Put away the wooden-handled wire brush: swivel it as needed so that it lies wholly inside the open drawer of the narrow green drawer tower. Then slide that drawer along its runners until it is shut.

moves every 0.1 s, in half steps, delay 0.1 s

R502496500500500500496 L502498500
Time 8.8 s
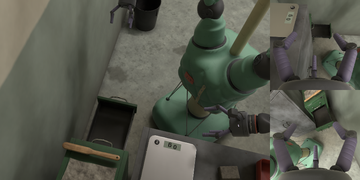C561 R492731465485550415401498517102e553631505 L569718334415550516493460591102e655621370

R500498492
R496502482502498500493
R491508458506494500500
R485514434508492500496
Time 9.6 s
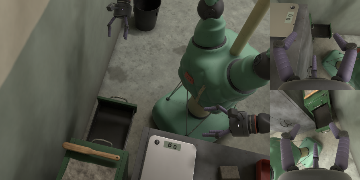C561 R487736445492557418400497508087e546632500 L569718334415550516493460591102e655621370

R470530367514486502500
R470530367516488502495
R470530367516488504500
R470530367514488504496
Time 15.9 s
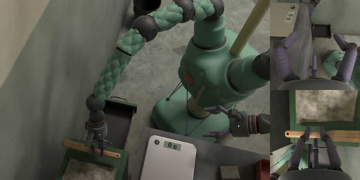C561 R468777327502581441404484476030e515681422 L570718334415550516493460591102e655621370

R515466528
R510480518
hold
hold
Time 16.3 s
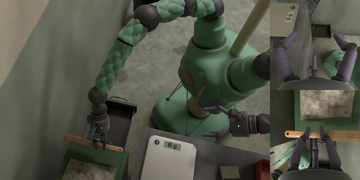C561 R470772331502581441404485476030e515676425 L570718334415550516493460591102e655621370

hold
R504502512500502502500
R508510522500508502500
R515526542500516500500
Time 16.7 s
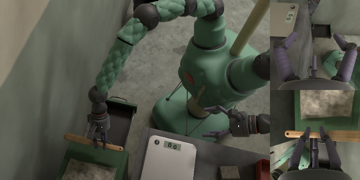C561 R470773332501581441404484477030e515676425 L569718334415550516493460591102e655621370

R521542558502526498500
R527556574502534498500
R531566581502538500500
R529568577502538500500
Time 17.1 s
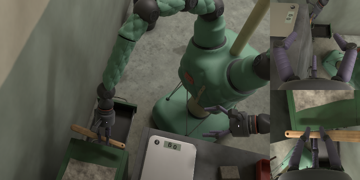C561 R474781341493581442401485492030e515673430 L569718334415550516493460591102e655621370

R525566568504536500500
R521562560504536500500
R519564554504536502500
R519568550504538502500
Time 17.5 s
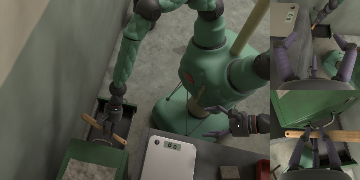C561 R477792352481582446402486513030e518675434 L569718334415550516493460591102e655621370

R519574548504540502500
R517578544504542502500
R509580538502544502500e546582497
R503578530502546504500
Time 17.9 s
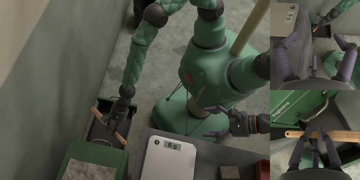C561 R480807361467583455409484538030e527688436 L569718334415550516493460591102e655621370

R496576522502546504500
R490572514500544504500
R484568506500542504500
R480562500500538504500
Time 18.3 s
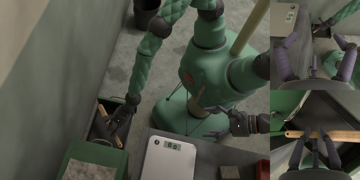C561 R478818363456582464420483558030e531698434 L570718334415550516493460591102e655621370

R478552496498536502500
R478544492498532502500
R478538492498528502500
R480534490498524502500
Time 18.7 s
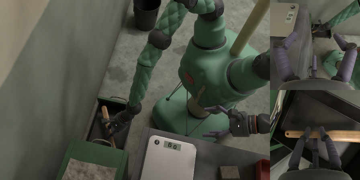C561 R475828362449582473434483573030e532709428 L569718334415550516493460591102e655621370

R482526492498522502500
R486520492498518502500
R490514494498514502500
R494508496498510502500
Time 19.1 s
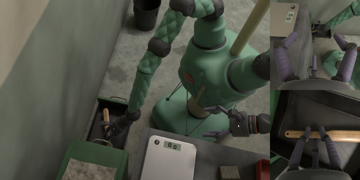C561 R471834360445581479445483582030e532717423 L570718334415550516493460591102e655621370

R496504500
hold
hold
hold
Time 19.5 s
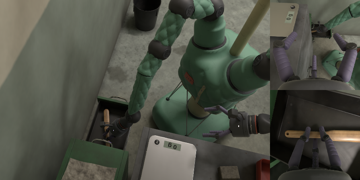C561 R471835360444580480447483583030e533719422 L570718334415550516493460591102e655621370

hold
R502496500500500500520
hold
hold
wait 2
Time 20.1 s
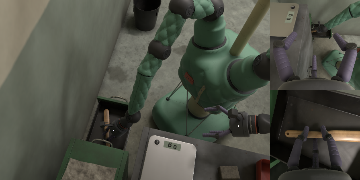C561 R471834360444580480447483583047e533719422 L570718334415550516493460591102e655621370

hold
R502494502
R504488504
R508476506
R512460510500500498500
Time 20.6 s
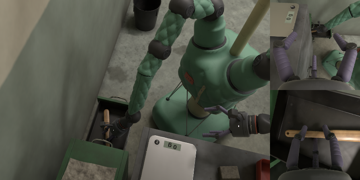C561 R471834360444580480447483583050e533717422 L569718334415550516493460591102e655621370

R516446518498500496500
R517438532496500490500
R519438552490500482497
R517444578484500474500
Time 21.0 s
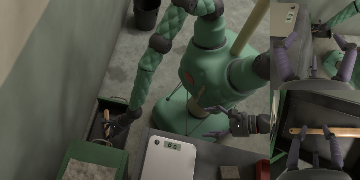C561 R474825363446582479446486583050e532706427 L570718334415550516493459591102e655621370

R514450598481502468490
R514456614477502466500
R516458620473502465480
R520462626469502467500
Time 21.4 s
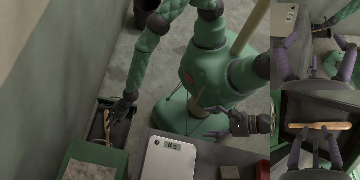C561 R476817379461587469446505584037e528693445 L569718334415550516493459591102e655621370

R524468628465504471485
R526476626462506475500
R528488621460508479488e532502609
R528504611460512483500e522520592
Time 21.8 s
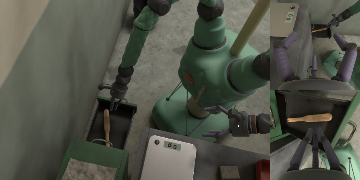C561 R479812400474584453451531582015e534690465 L569718334415550516493460591102e655621370

R526522594458514489497e515534580
R525540574460516495500e505556564
R521552552464518499500e495568548
R517556532470516501500e489570534
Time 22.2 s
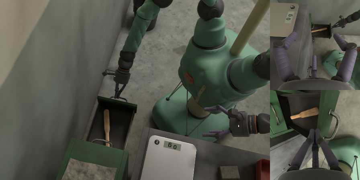C561 R483815414475574438459550576004e535694475 L569718334415550516493460591102e655621370

R510550518476514502500e488568522
R508536508482510502500e488552514
R504524504490508502500e488534508
hold
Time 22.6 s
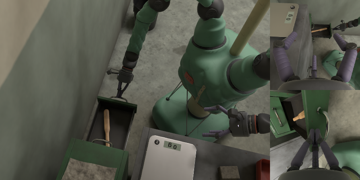C561 R485825419469563429465562570004e533707480 L569718334415550516493460591102e655621370

hold
hold
hold
hold
hold
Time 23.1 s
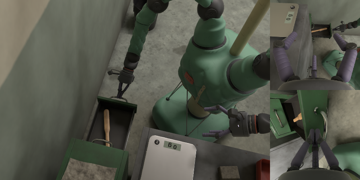C561 R486826419468562429466563570004e532707480 L569718334415550516493460591102e655621370

R502498496
hold
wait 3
R500498498
R498498492
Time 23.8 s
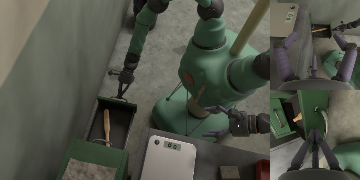C561 R486826418468562429466563570004e532707480 L569718334415550516493460591102e655621370

R496500484498500500500e486508492
R493502472e480508486
R489502456e470510475
R485502438e475512462
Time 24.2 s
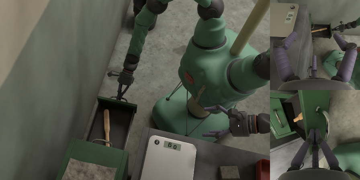C561 R485827415468562428466563569004e530708478 L569718334415550516493460591102e655621370

R480500414e477516444
R476500398e485518432
R474498384e487522422
R472498375
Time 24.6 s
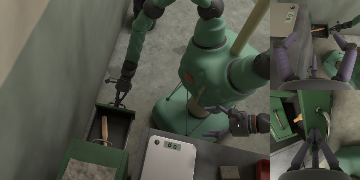C561 R482827403468562428466563569004e527710471 L569718334415550516493460591102e655621370

R472496371
R470496371
R470496371
R472496373
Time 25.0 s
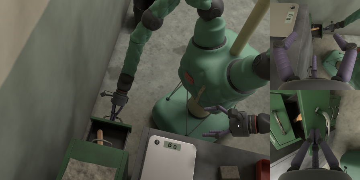C561 R477828382468562428466563570004e526714457 L569718334415550516493460591102e655621370

R474494382
R476494394
R480494408
R481494422
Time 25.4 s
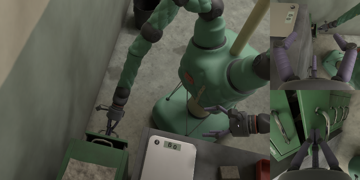C561 R472828362468562428466563570004e525718443 L569718334415550516493460591102e655621370

R485496438
R487496448
R491496458
R493496466
